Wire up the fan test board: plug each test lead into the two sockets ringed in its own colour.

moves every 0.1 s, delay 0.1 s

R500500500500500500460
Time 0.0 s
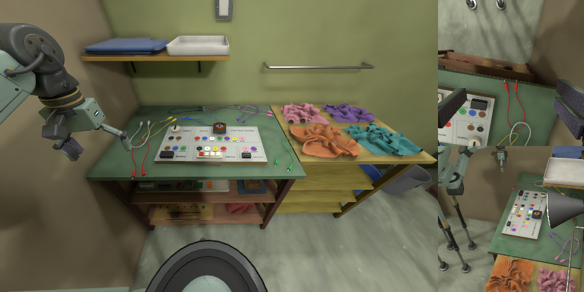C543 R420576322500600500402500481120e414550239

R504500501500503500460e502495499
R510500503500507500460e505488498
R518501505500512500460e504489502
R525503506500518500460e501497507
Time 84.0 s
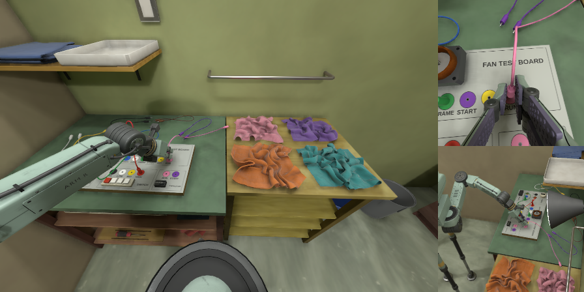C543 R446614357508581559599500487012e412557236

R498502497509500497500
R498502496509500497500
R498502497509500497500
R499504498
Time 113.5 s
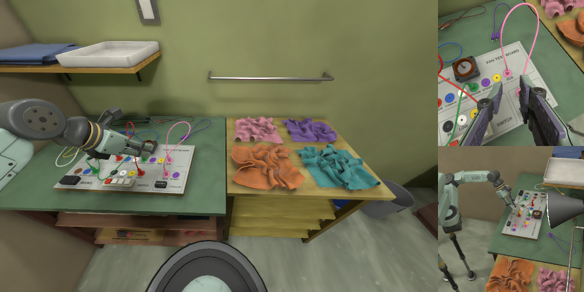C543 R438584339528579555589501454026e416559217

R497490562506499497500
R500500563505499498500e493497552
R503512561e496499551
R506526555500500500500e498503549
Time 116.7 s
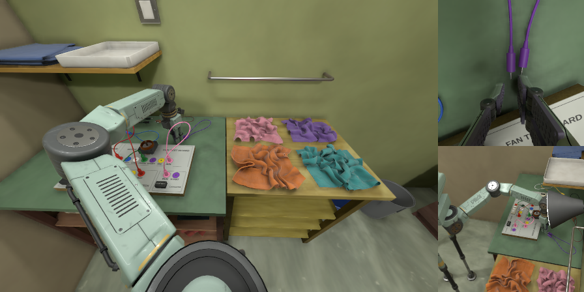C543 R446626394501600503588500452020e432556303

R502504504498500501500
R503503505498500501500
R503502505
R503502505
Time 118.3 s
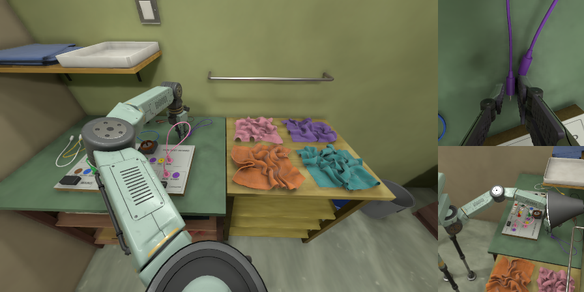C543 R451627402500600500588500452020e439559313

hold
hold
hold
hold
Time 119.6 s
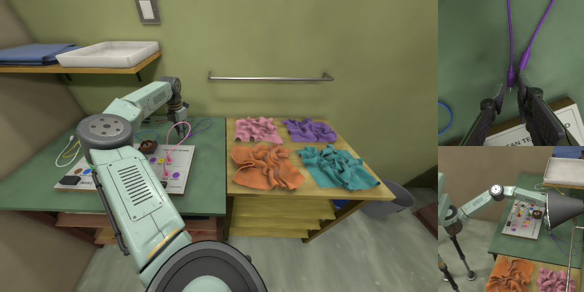C543 R450622402500600500588500452020e440557312

R511497505500508500500e507505505
R517495510501512499500e510503508
R520493513501515499500
R520493513501516499500
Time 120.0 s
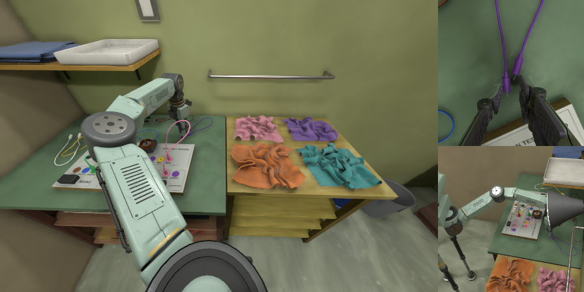C543 R455618404500600501581500441026e443556315

R518494514500515500500
R512497511500511500500
R508501507499507501500
R503502503
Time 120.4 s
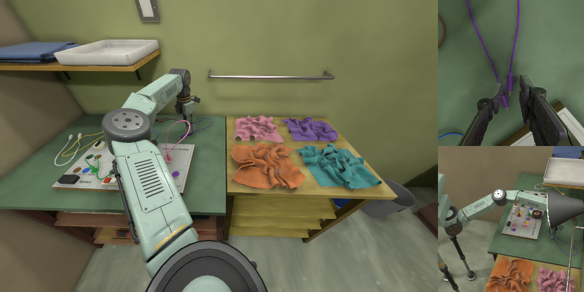C543 R461616409501600500569500428026e448557319

R502501501500501500500
hold
hold
R500505500500500500493
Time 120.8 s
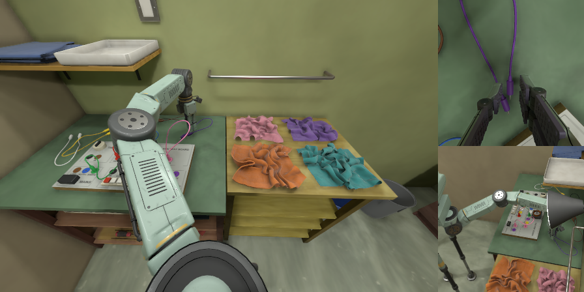C543 R462617410500600500567500426026e450558320

R500511500
R499517500
R499518500
R500515500
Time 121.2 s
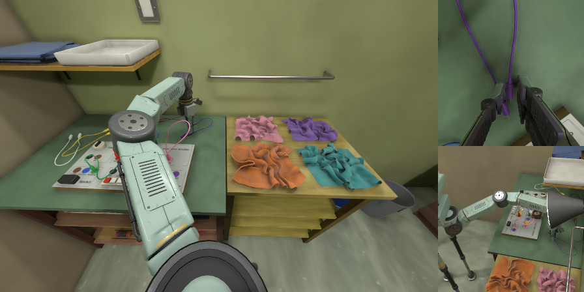C543 R462622410500600500567499426019e449561320

R500511500
R500506500
hold
hold
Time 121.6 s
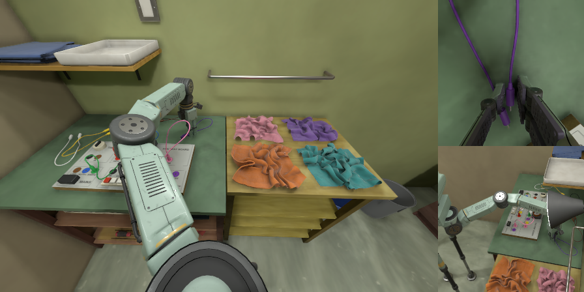C543 R462626410500600500567500426019e448562320

hold
R500500501500501501493
hold
R501500500500500500500
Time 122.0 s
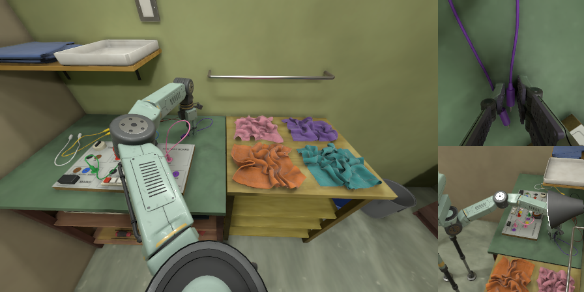C543 R462626410500600500567500425018e448562321

hold
R500500500500500500497
hold
R500495500
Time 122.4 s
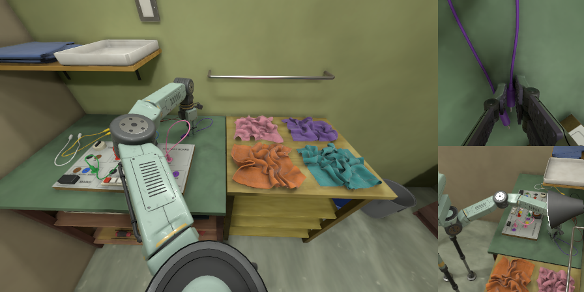C543 R462626410500600500567500426012e448562321

R500487500500500500496
R501476499501500500509
R502467496
R509460488
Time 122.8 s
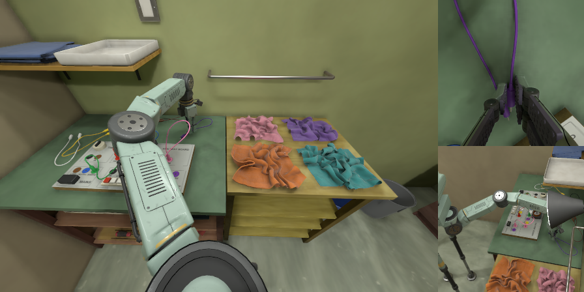C543 R463617409499600501567501426013e449558319

R521459478500500499500
R533465467500499499500
R542477460500498499500e483485479
R547487455501496498500e477500480
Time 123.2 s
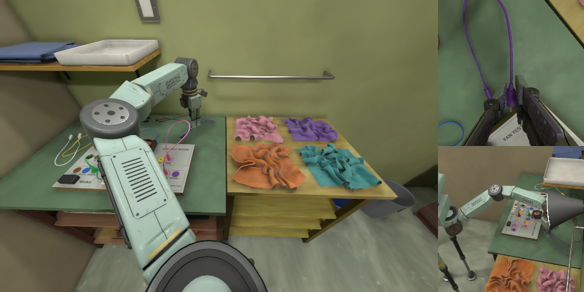C543 R472604400500600502567501426013e446549314

R547494452502495495500e473510480
R540497450507494491500e464516471
R534499445514492485500e452519453
R519499445520491480500
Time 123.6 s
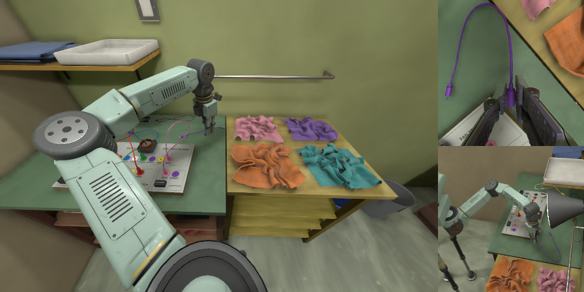C543 R492601377510598514574502433013e429552298

R503498447524491477500
R485497452527492476500
R470495457529493476500
R457494463528494478500
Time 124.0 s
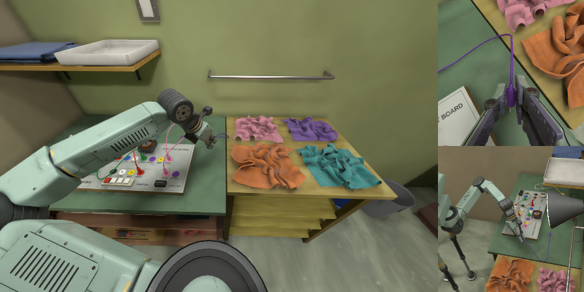C543 R490600359532582547581501442013e412564270

R447494469525496482500
R443499474518497489500
R444507478
R456519483500500500500
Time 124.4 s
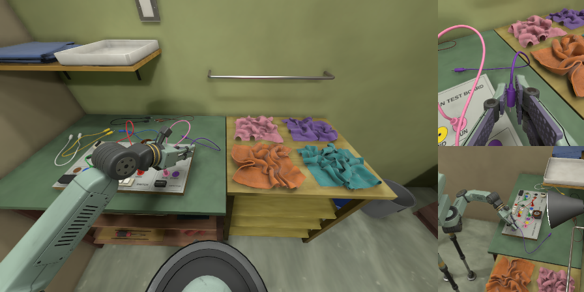C543 R468599346544555571585501447013e412599227

R475530490496500502500
R491533495496500502500
R498527498497500502500
R500516500
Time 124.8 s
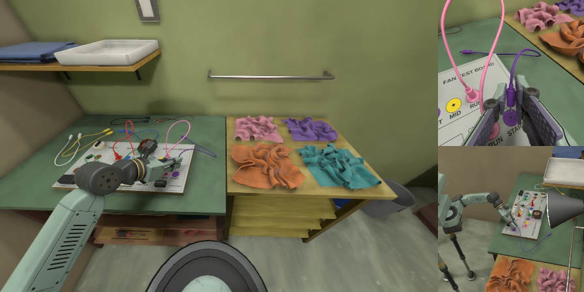C543 R459610342543558569584501446013e417608217

R499507500
hold
hold
hold
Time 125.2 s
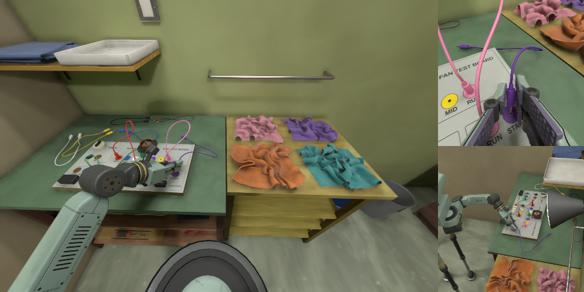C543 R459613342543559568584501446013e418609217

R500502499
R499505498
R499506498
R500504500
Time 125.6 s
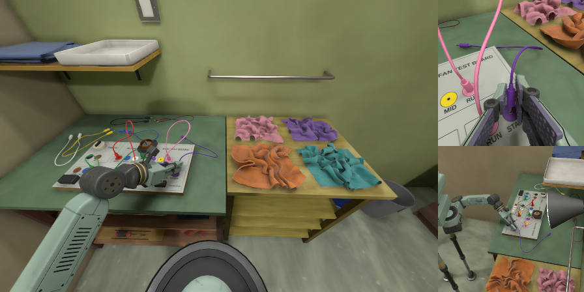C543 R459614341543559568584501446013e418610216

R501503500
R500502500
R499500499497500501500
R498499499493500503500
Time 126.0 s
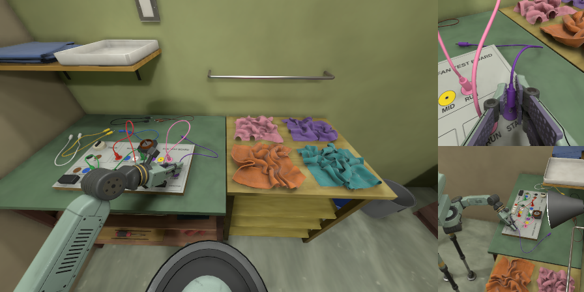C543 R459615341543559568584501446013e419611216

R498498498490500506500
R497497496489500507500
R497498496489500507500
R497498496489500507500
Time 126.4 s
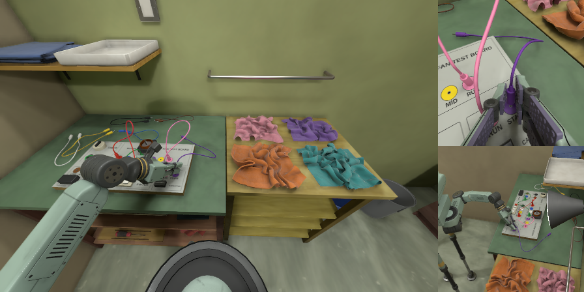C543 R458614340538571559584500446013e414600220

R498500497490500507500
R498500497492500506500
R499501498495500503500
hold
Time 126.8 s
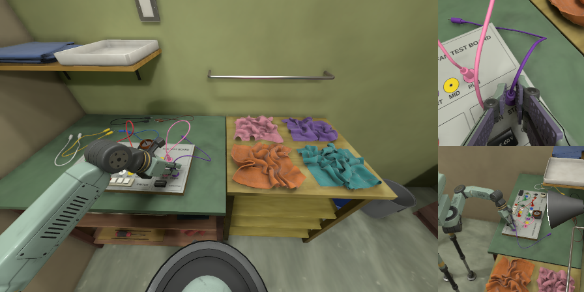C543 R457614339531582549584500446013e410588226

hold
R500501500500500500490
R500501499501500499500
R499501499502500499500
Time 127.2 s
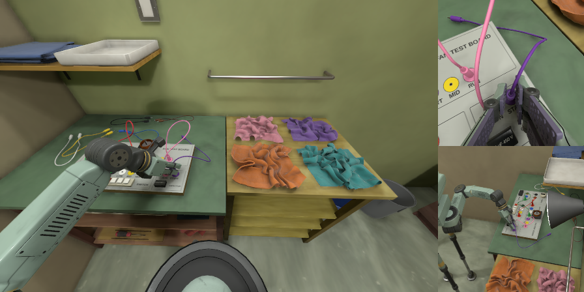C543 R457614339531582549585500447013e410588226

R499503499502500499500
R500505500
R500507500
R500507500
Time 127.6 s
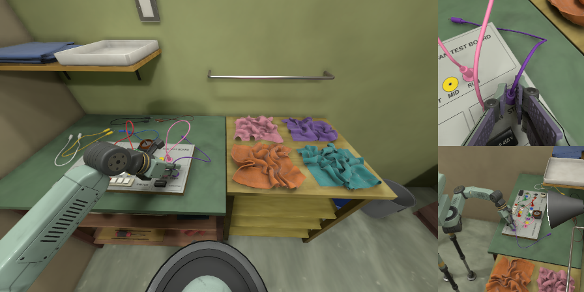C543 R457615338532580551585500447012e411590224

R500508500
R500510500
R500511500
R500510500
